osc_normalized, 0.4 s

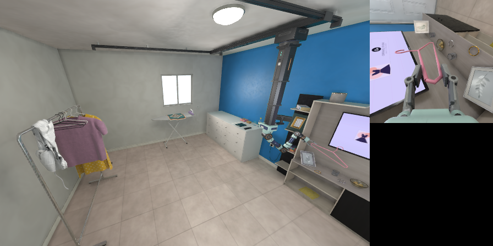R 494 -302 998, 46 -75 -47, -25 40 -88, 44. Base. Camera -1551 -1435 1938, 17 92 -36, 98 -19 -2

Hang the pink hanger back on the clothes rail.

[-0.121, -0.312, 0.473, -0.130, -0.092, 0.073, 0.27, 0.000, 0.000, 0.000]
